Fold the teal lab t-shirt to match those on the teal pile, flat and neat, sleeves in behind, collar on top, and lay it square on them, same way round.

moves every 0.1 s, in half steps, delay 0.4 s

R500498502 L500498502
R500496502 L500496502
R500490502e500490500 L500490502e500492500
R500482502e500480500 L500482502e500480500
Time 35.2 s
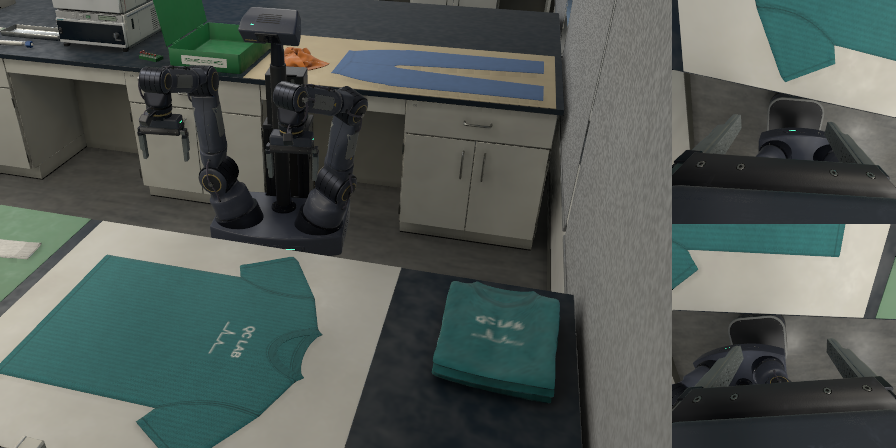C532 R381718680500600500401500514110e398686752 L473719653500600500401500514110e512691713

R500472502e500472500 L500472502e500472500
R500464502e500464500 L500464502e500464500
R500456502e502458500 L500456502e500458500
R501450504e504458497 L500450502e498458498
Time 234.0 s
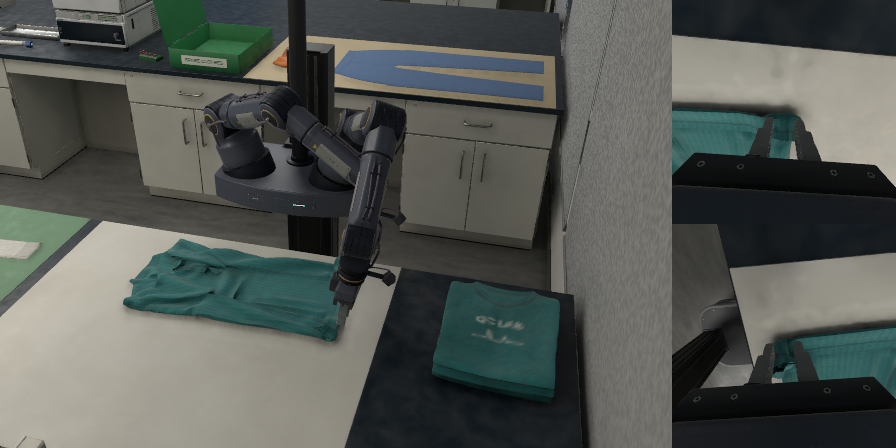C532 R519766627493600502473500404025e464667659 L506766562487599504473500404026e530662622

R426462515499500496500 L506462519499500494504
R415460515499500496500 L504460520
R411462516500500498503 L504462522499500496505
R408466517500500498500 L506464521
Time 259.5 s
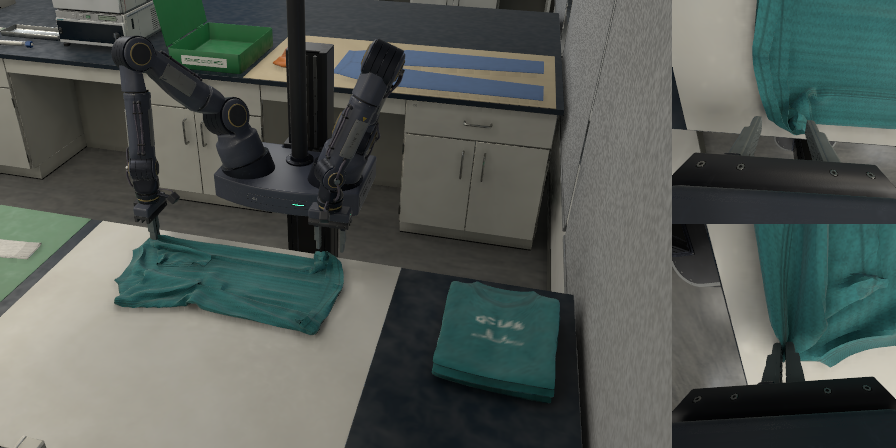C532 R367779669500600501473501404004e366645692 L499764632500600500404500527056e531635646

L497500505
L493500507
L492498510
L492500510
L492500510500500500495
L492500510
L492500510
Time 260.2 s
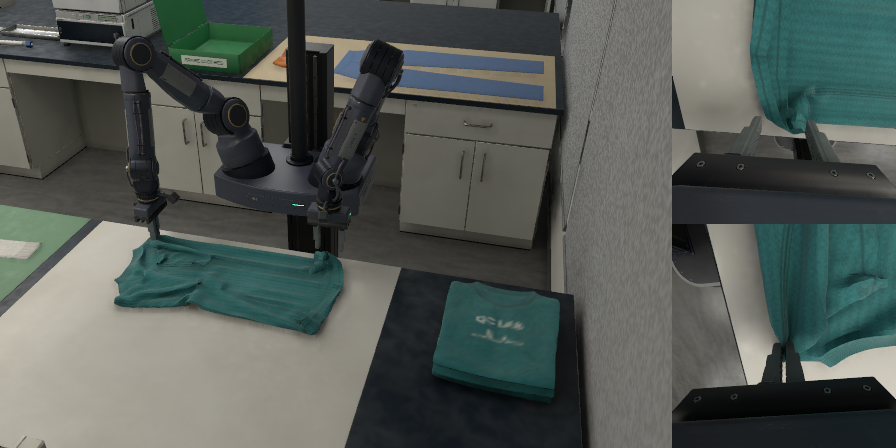C532 R367778669500600501473501404004e366645692 L497764633500600500404500527054e530635646

L492502510500500502493
L492502510
L494502509
L493502507
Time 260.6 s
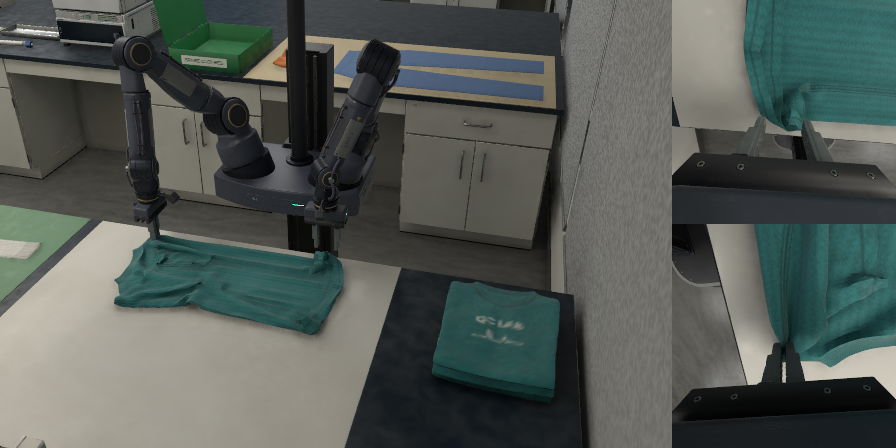C532 R367779669500600501473501404004e366645692 L496764635501600500404501527046e528635645

L493502507
L494502509
L492504510
L492504510498502500497e491504494
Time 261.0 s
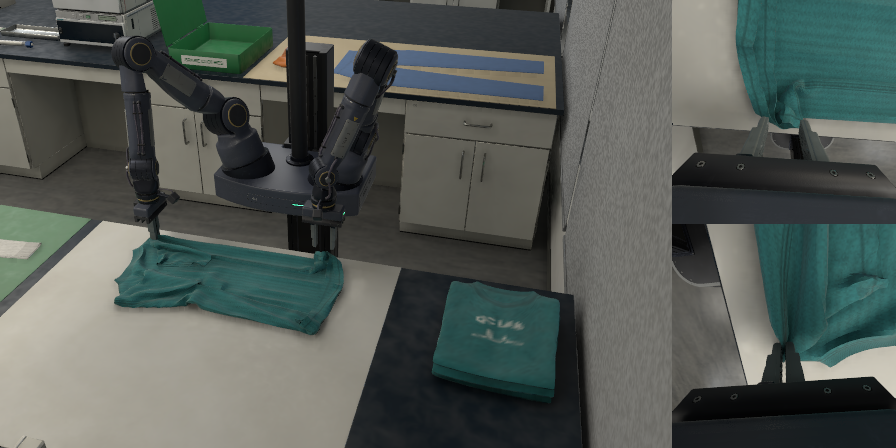C532 R367778669500600501473501404004e366645692 L494765637500600500404500527039e525635645

L494504509e491504494
L495504507500500500500
L495506507
L493506507
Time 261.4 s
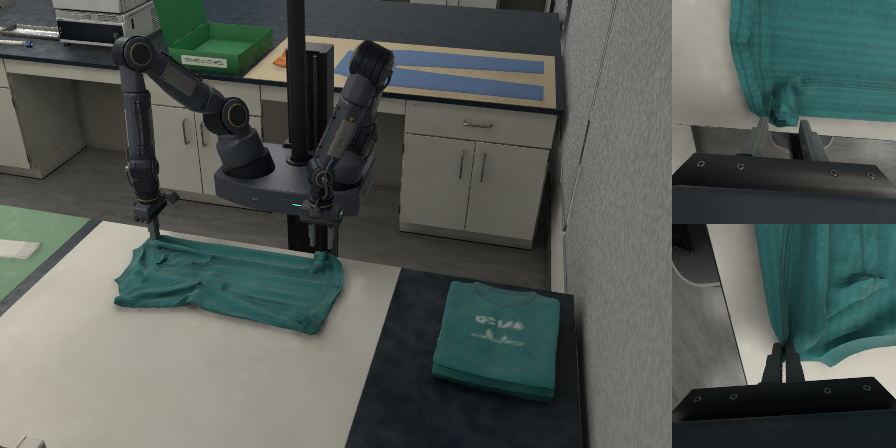C532 R367779669500600501473501404004e366645692 L492766638500600500404500527039e523636644

L493506507
L495508507
L497508507
L499510504
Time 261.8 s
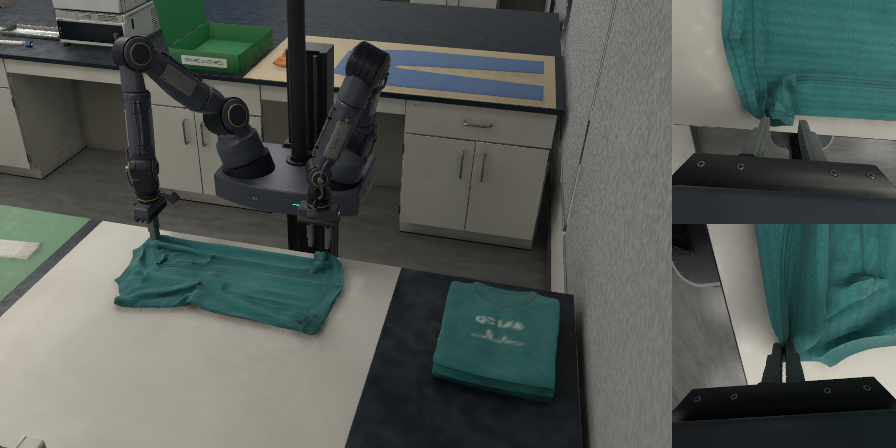C532 R367779669500600501473501404004e366645692 L490767640500600500404500527036e520636643

L498510502
L498510502
L499510504
L499510504
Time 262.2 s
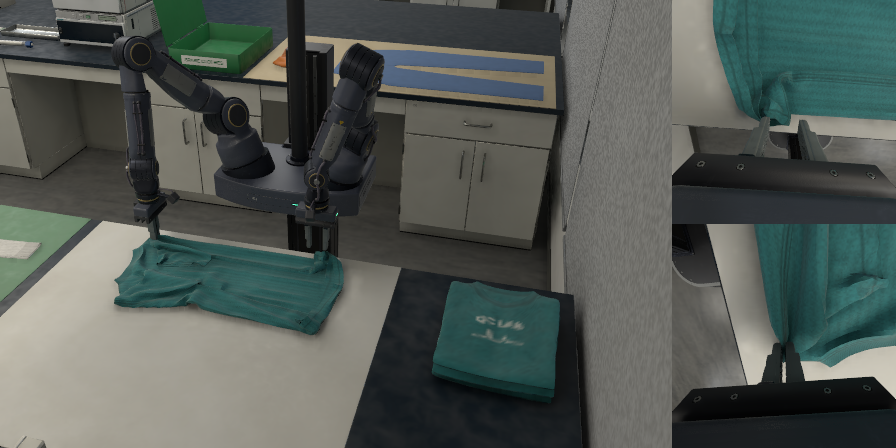C532 R367779669500600501473501404004e366645692 L489769641500600500404500527036e517637641

L499510504
L500510502
L500510502
L502512502
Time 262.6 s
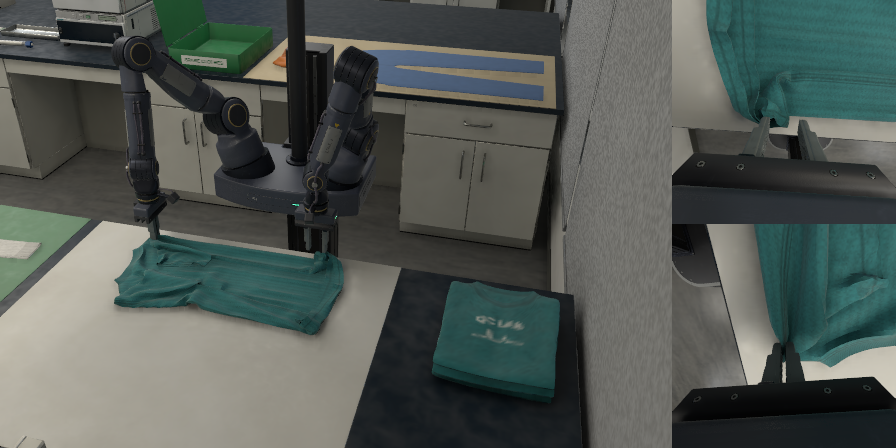C532 R367779669500600501473501404004e366645692 L489771641500600500404500527036e513638640

L502512502
L500510502
L500510502
L500512502
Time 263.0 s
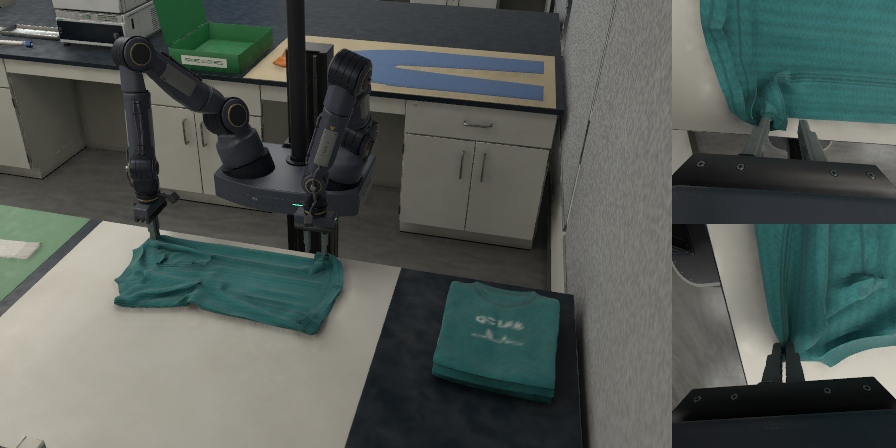C532 R367779669500600501473501404004e366645692 L488774641500600500404500527036e509640639

L502510502
L502510502
L500510502e485510495
L502512502e488512492
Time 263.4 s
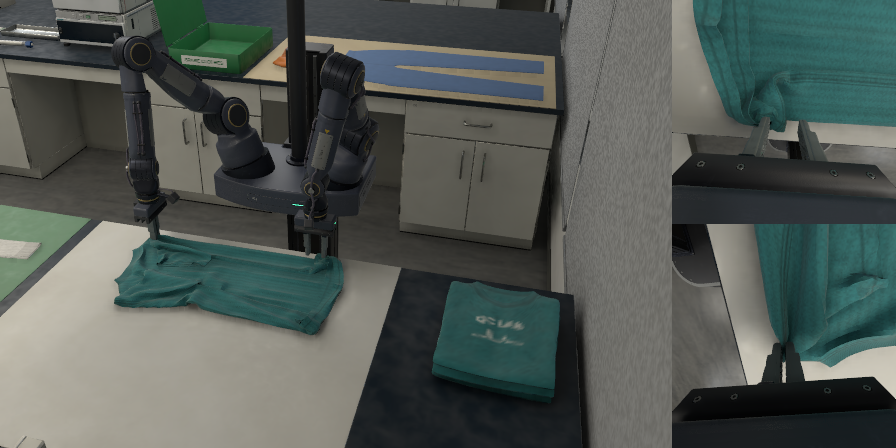C532 R367779669500600501473501404004e366645692 L488776641500600500404500527036e504641638

L502510502
hold
hold
L500500502500500500490
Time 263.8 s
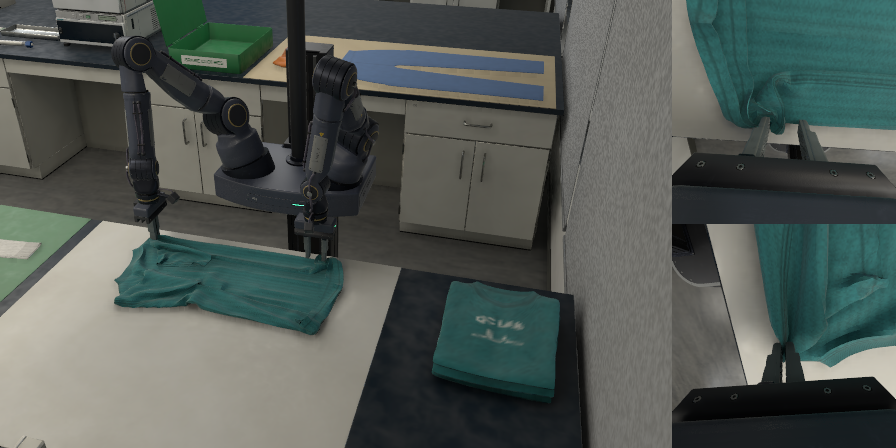C532 R367779669500600501473501404004e366645692 L488778641500600500404500527036e501643638

hold
hold
hold
hold
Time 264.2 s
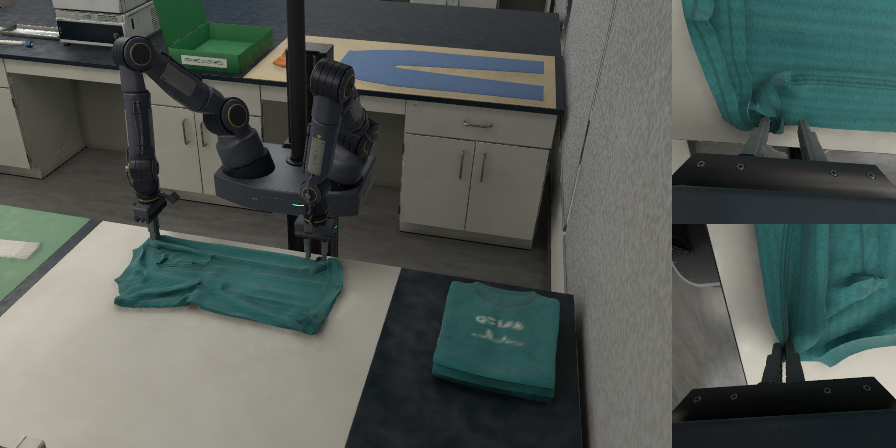C532 R367779669500600501473501404004e366645692 L488780641500600500404500527036e500644637

hold
hold
hold
hold
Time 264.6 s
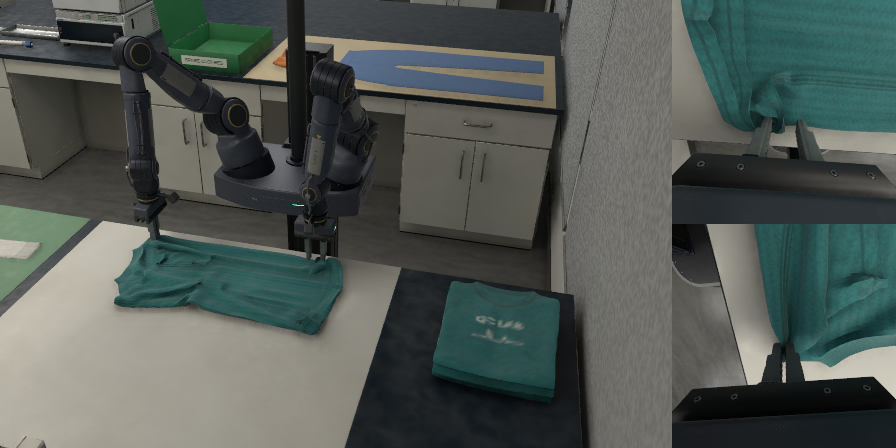C532 R367779669500600501473501404004e366645692 L488780641500600500404500527026e500644637

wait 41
L502500502500500500490
hold
hold
hold
hold
hold
L502500502500500500492
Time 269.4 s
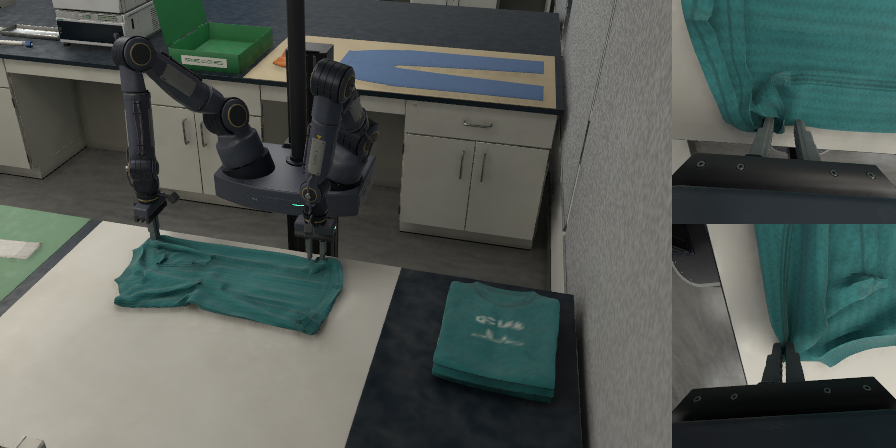C532 R367779669500600501473501404004e366645692 L488780641500600500404500527017e500644637

L502500502500500500492
L500498502500500500495
hold
hold
L502500502
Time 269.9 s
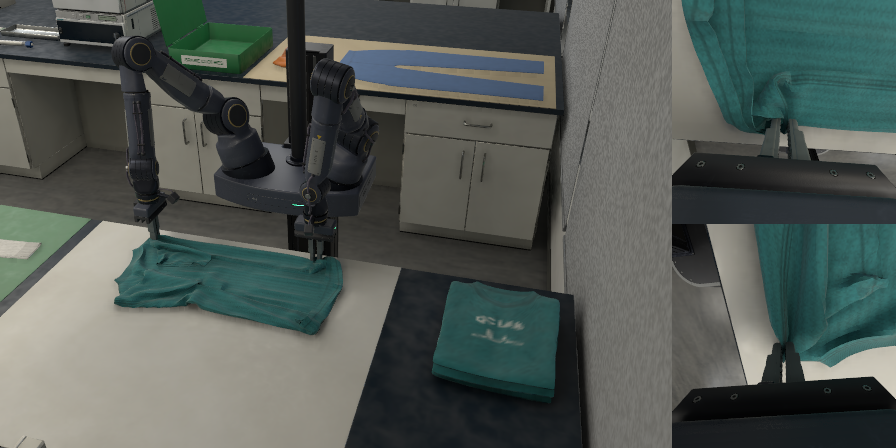C532 R367779669500600501473501404004e366645692 L488780641500600500404500527007e500644637

hold
hold
hold
hold
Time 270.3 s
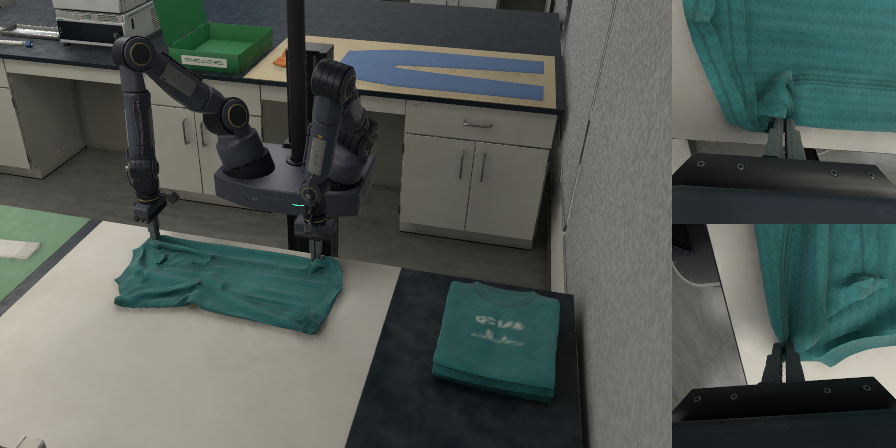C532 R367779669500600501473501404004e366645692 L488779641500600500404500527002e501644637

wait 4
L502502502
hold
hold
hold
R502496502 L506490499498504500500
R500492502 L508480498498508500500e527484511
R500490502 L510474498500508500500e543482510
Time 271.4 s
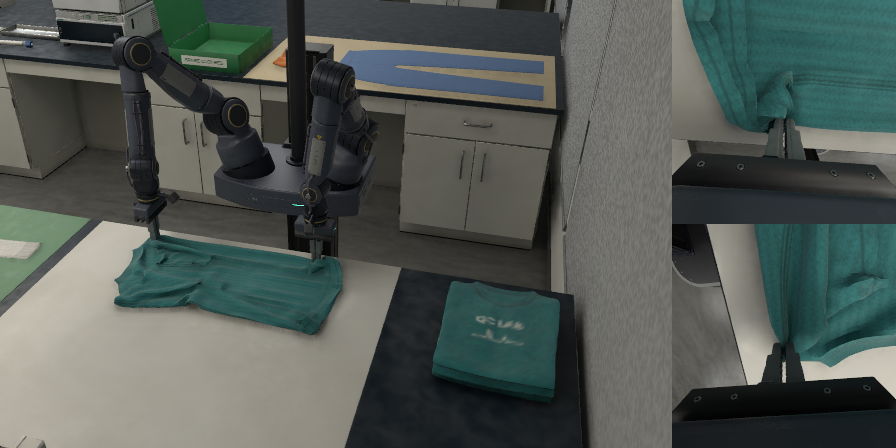C532 R367779669500600501473501404004e366645692 L488780641500600500404500527002e500644637

R501492504 L512474498500510500500
R501492504 L512474498500512500500
R500492502 L512472498500512500500
R502490502 L513472495500514500500
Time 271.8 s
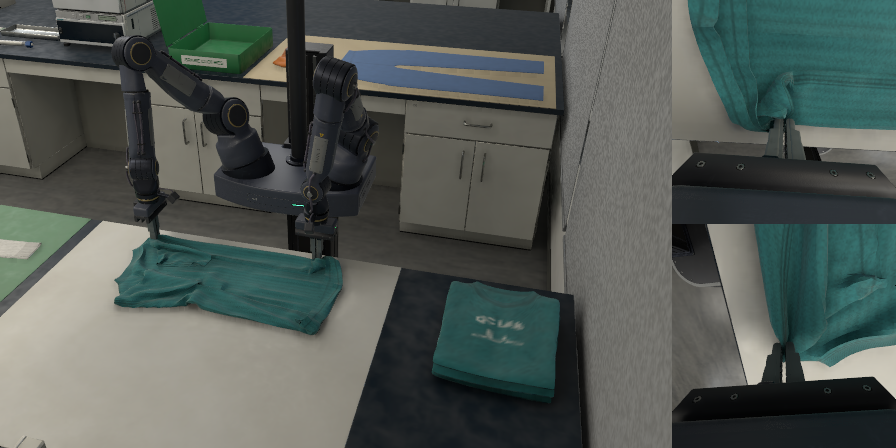C532 R367778669500600500473500404004e366644693 L489777641500600499405500531002e505641638

R502488502 L515474495500516500500
R502488502 L515476495500518500500
R500488502 L517474492500520500500
R500486502 L519474492500524500500
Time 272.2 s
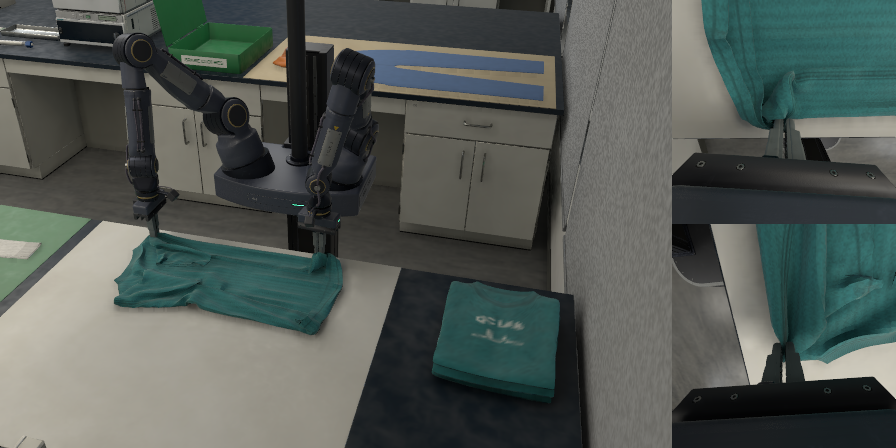C532 R367776669500600501473501404004e367643694 L492771640500600499408500538002e517638641

R500486500 L521476492500526500500
R500484500 L523478491500530500500
R500484500 L525478491500532500500
R500484500 L527478490500532500500
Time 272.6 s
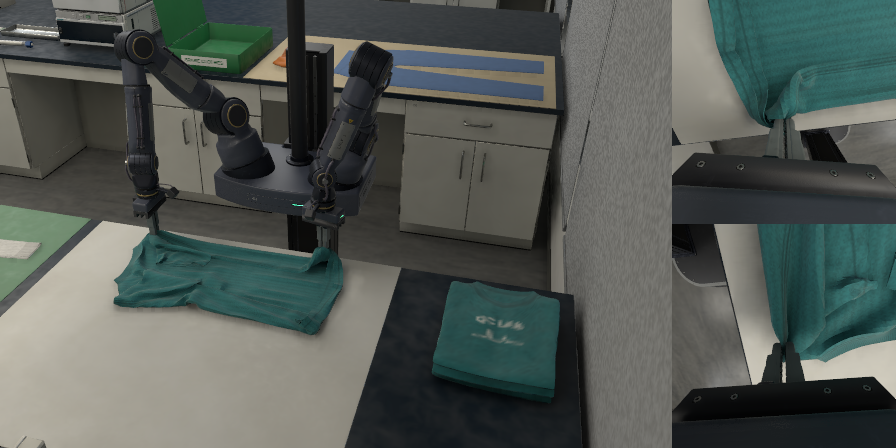C532 R367774669500600501473501404004e368641697 L495766638500600500414500551002e527635645

R500484500 L526478488500534500500
R500482500 L526478488500538500500
R502480500 L526478488500538500500
R502480500 L524478489500538500500
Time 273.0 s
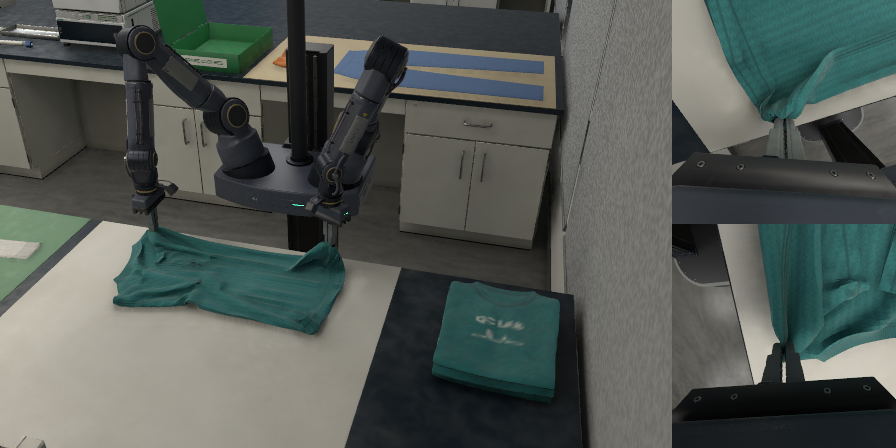C532 R367771669500600501473501404004e368640700 L500761636500600500427500569002e536634650

R500480500 L524476489500538500500
R500478500 L524474489500538500500
R500478500 L522474489500534500500
R500478500 L522472489500534500500
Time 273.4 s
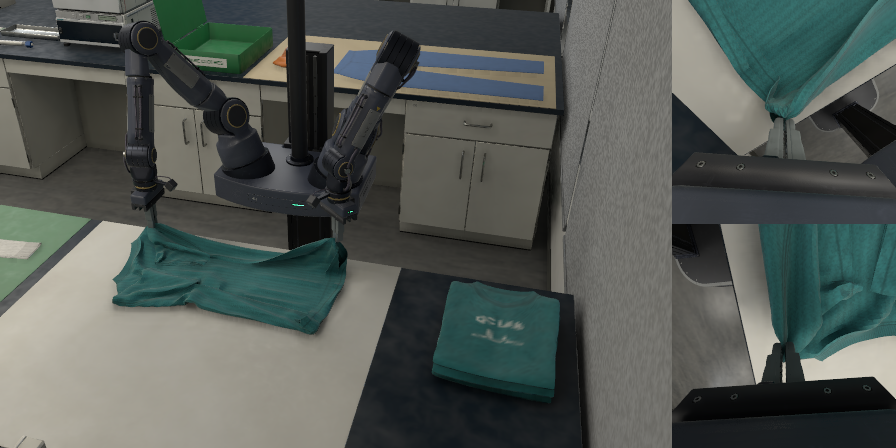C532 R367767669500600500473501404004e370637703 L505756633500600500448500586002e543632656

R500478500 L520474490500534500500
R500478500 L518474490500530500500
R500478500 L516476491500528500500
R500478500 L514476491500528500500
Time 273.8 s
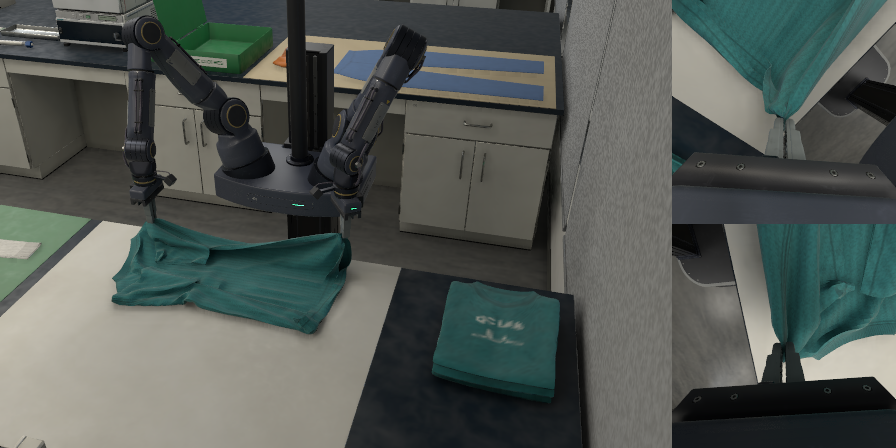C532 R367763668500600500473501404004e372635706 L510751630500600500473500596002e547630663

R500480500 L515478493500526500500
R498480500 L513480493500522500500
R500480500 L511482494498520500500
R500482500 L511482496498518498500
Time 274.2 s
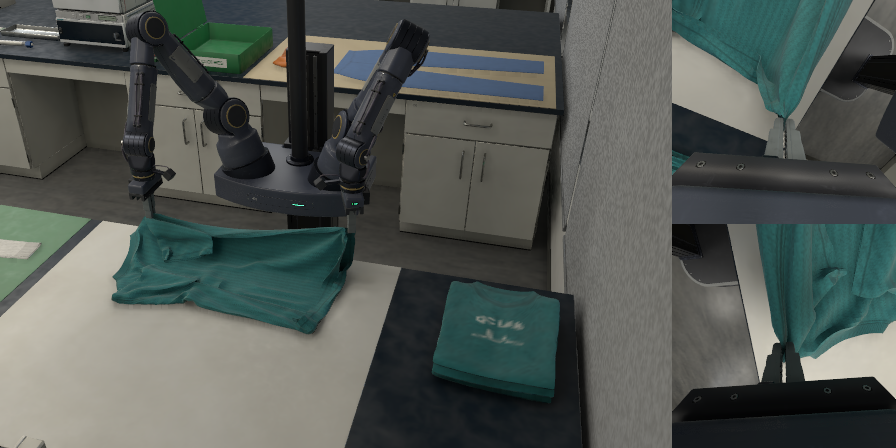C532 R367758668500600500473500404004e374633709 L514746628500600500495500600002e548629668

R500484500 L511484496500518500500
R500486500 L509486496500516500500
R500486500 L507486496500514500500
R498488500 L507486496500512500500
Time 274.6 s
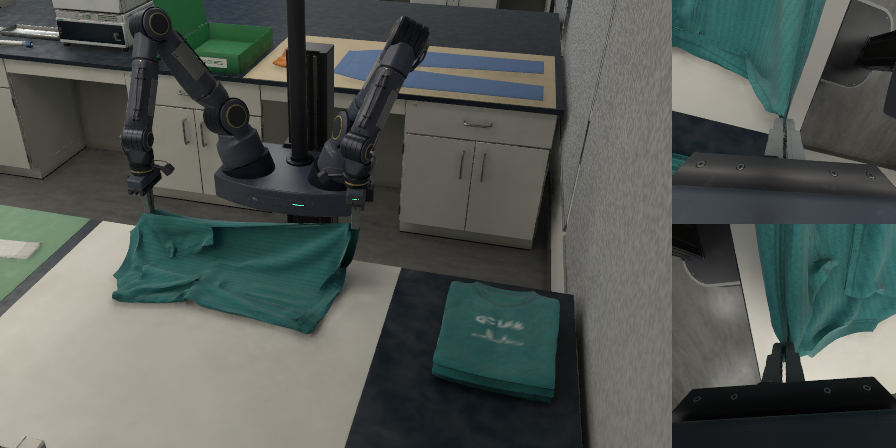C532 R367754668500600500473501404004e376631712 L516742626500600500512500599002e548628672

R498488502 L507488496500512500500
hold
hold
hold
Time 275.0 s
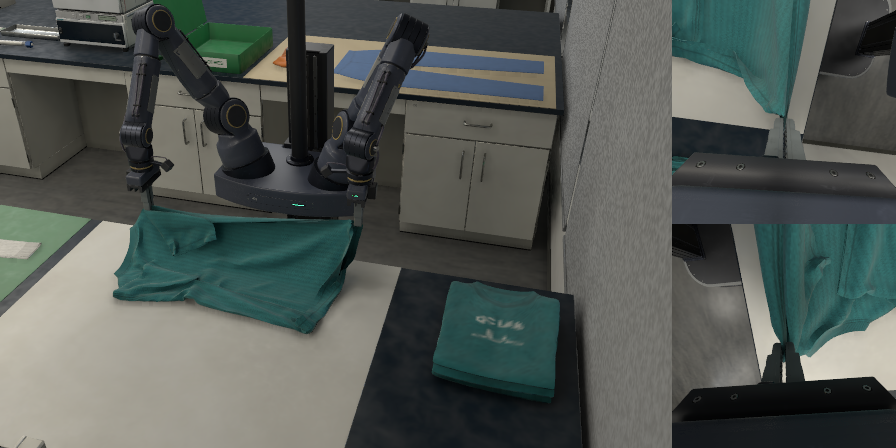C532 R367751667500600500473501404004e377630714 L517739625500600500523500597002e548627674

hold
hold
R500498502
hold
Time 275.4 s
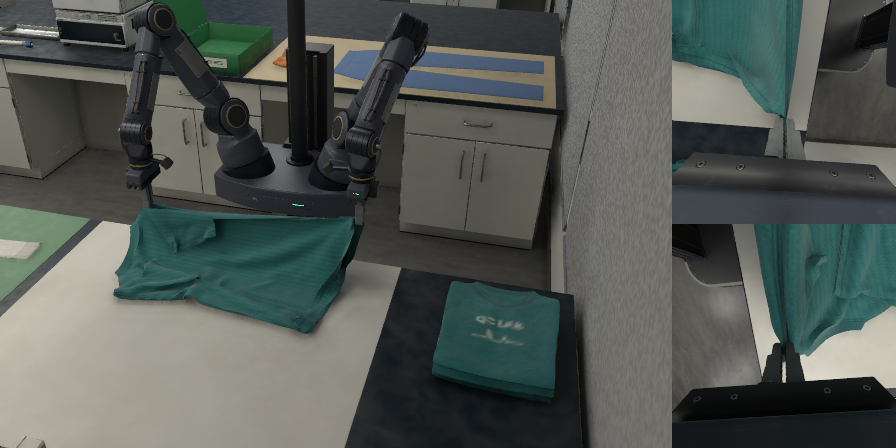C532 R367750667500600500473501404004e378630714 L518738625500600500527500596002e548627675

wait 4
R500488500498500500500 L502486502498502500500
R502478500 L504474499496502501500
R504470499496500503500 L504468499496500501500
R504468499495500503500 L504468499496500501500
R504466499494500501500 L505464497494500501500
R504462499494500501500 L505458497492500502500
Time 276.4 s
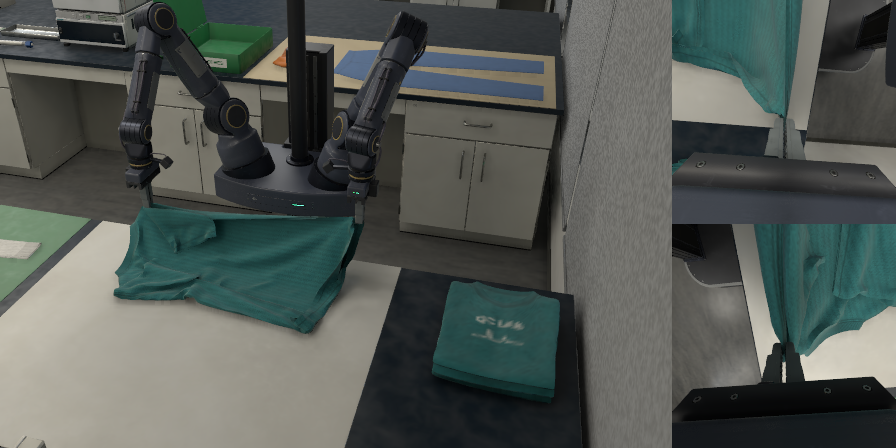C532 R367748667500600500473500404004e379629716 L518735624499600499527501596002e548626677

R504456497493500504500 L505452497492500502500
R505450497491500504500 L505448497492500502500
R507444496490500502500 L507440496490500502500
R507440496490500502500 L507436496488500502500
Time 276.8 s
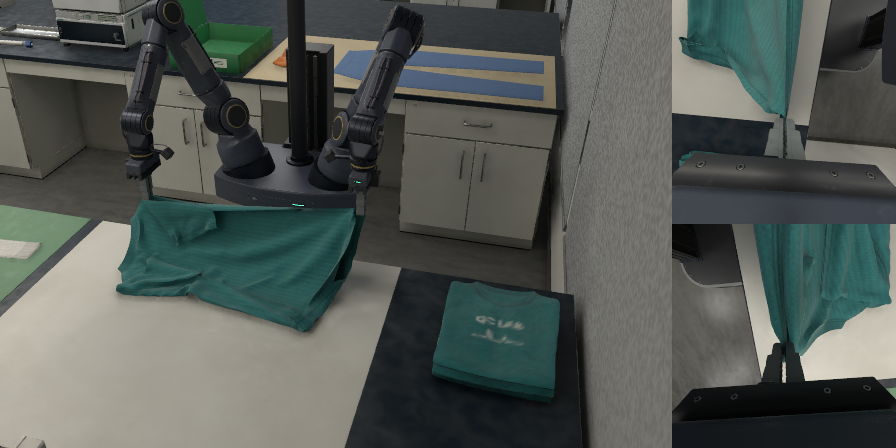C532 R368741666499600495473495404004e384626721 L519727623498600495527506596002e546624685

R507434496486500503500 L507430496486500503500
R507430496487500505500 L507426496487500505500e474496561
R507426494485500505500 L507422496485500505500
R507424494484500503500 L507420494484500503500
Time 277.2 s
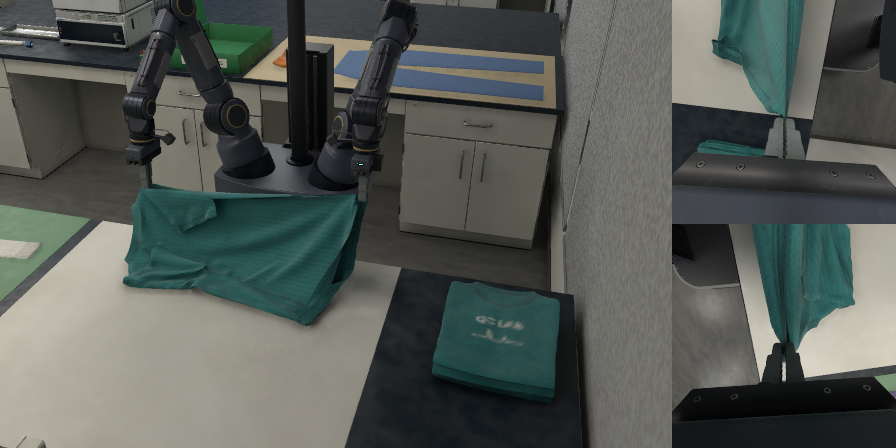C532 R369730665497599488473488404004e392623730 L520715622497599488527513596002e542622697

R507420496482500504500 L507418494482500504500
R507422496483500506500 L509422496483500506500
R507422494483500506500 L509420496483500506500
R507426494483500506500 L507422496482500504500
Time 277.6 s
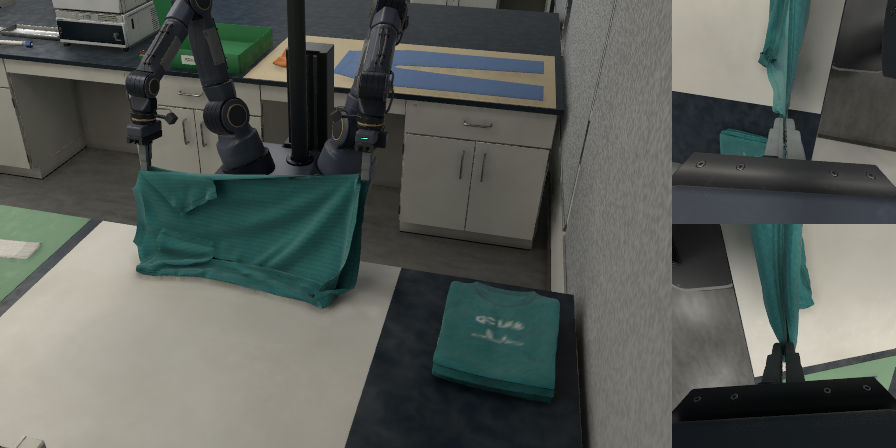C532 R371714664494597478474477406004e403622741 L521699621493597477526524594002e537622709

R507428494483500506500 L507426494482500504500
R505432497482500504500e534510534 L507432496484500503500e489506527
R505438497484500503500 L505438497485500505500
R504442497485500505500 L505442497485500505500
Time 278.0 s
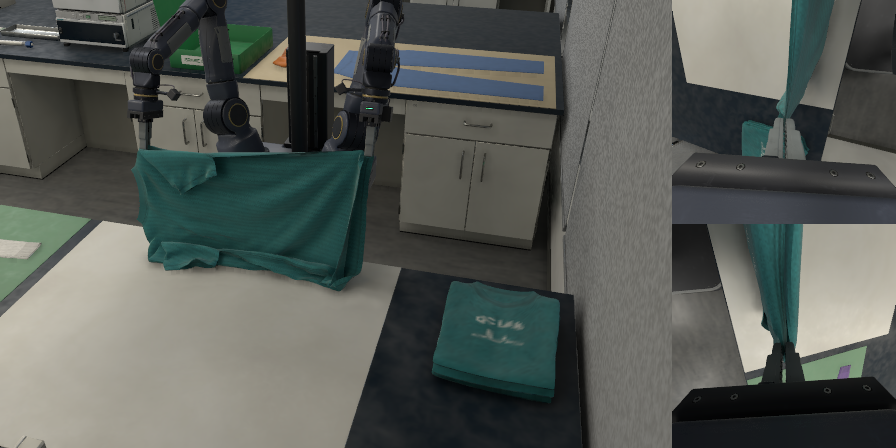C532 R372698663490593466475464410004e411624751 L523682620490593465525536590002e535624719

R504450497487500505500 L505450497486500503500
R504456497488500502500 L505456497488500502500
R504460497488500502500 L504460497488500502500
R502464500491500504500 L502464500490500502500
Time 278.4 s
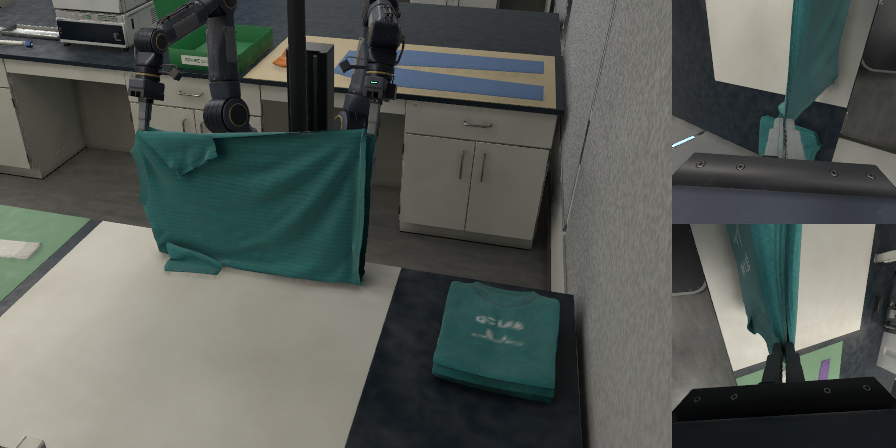C532 R373685662487589455476453415004e417626757 L524669620487588455524547585002e534625724

R502470500493500504500 L504468499492500502500
R502474500492500502500 L504472499492500502500
R502482500 L502482500
L500494500
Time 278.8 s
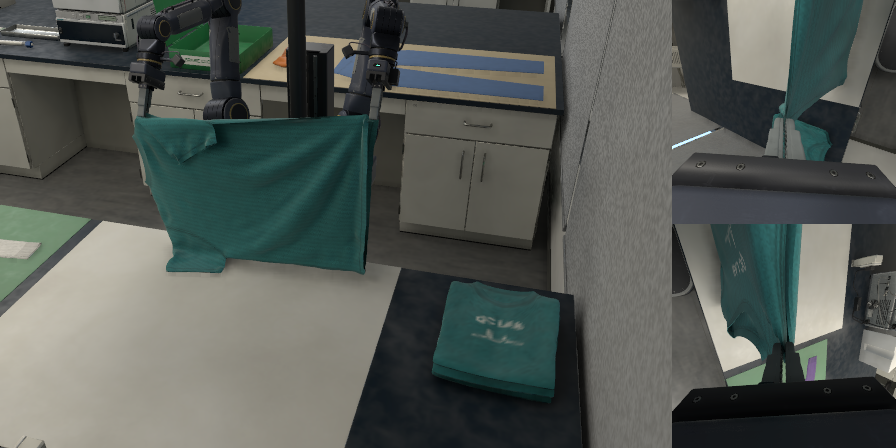C532 R374676662486584448478446419004e419628761 L524660619485584448523554581002e534626726

hold
hold
hold
hold
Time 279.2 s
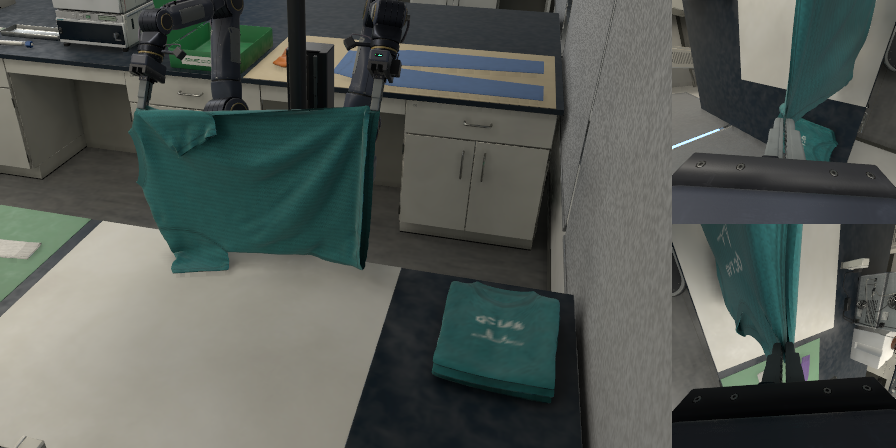C532 R375672661485582445478443421004e420628763 L525656619485582445522557579002e534626727

hold
hold
hold
B496497500
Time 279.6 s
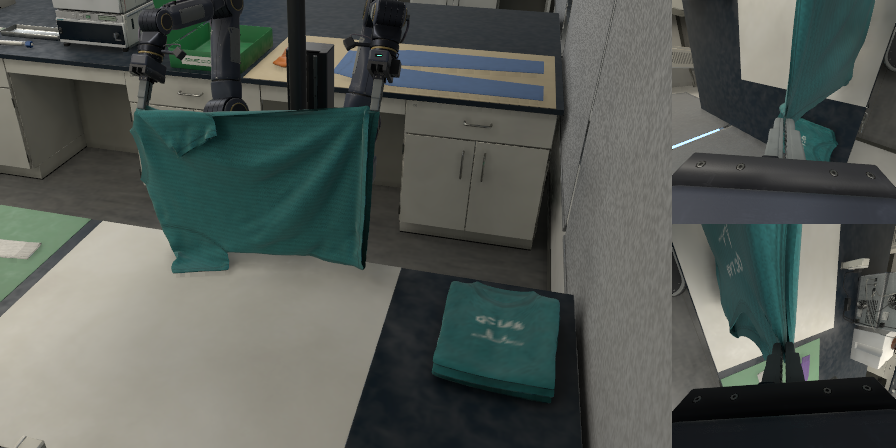C532 R375673661485583445478444420004e420628762 L525656619485582445523557579002e534626727

B486489500
B474480500
B463473500
B456468499
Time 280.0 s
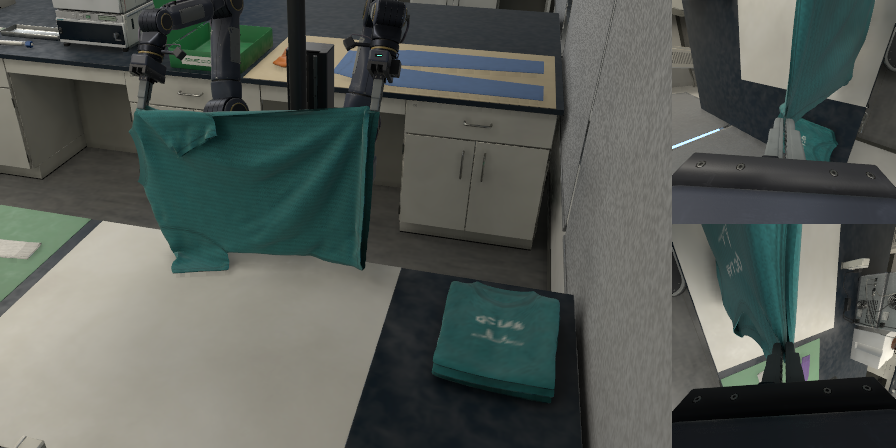C532 R375673661485583446478444420004e419628763 L525656619485582445522557579002e534626728

B454466499
B457467500
B462471500
B472479499
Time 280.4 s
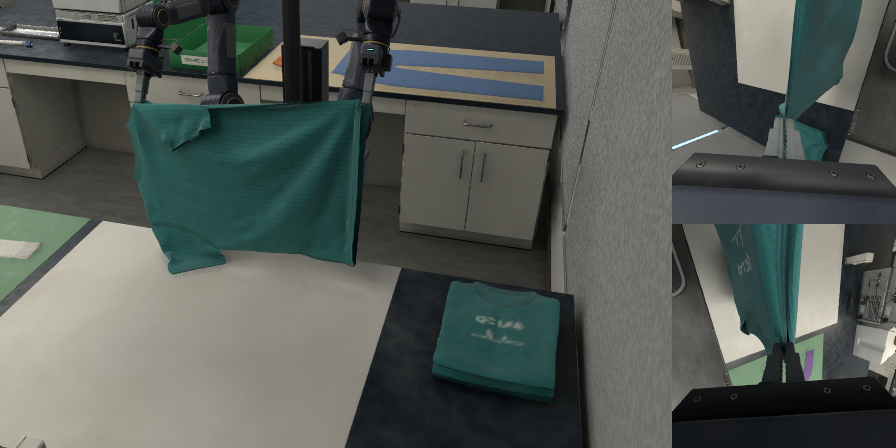C532 R368673679485583446478444420004e413629780 L518656636484582445523557579002e528627745

B484488499
hold
hold
hold
